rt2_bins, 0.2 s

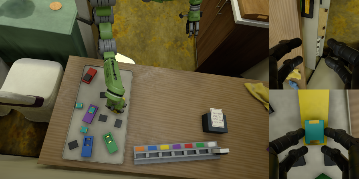R 314 -523 53, 1 0 -100, 100 8 1, 30, tips 18 -22 147, 18 24 147, -18 20 146, -18 -20 146. L 547 114 190, 37 -31 -88, -31 85 -43, 42, tips 19 29 147, 18 -29 147, -18 -28 147, -18 29 147. Base. Camera 440 -746 981, -7 38 -92, 90 42 10

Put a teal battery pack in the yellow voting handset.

0 129 125 124 128 128 128 202 128 128 128 128 128 128 128 128 128 128 128 128 128 128 128 128 128 128 169 128 128 128 128 128 128 128 128 128 128 128 128 128 128 128
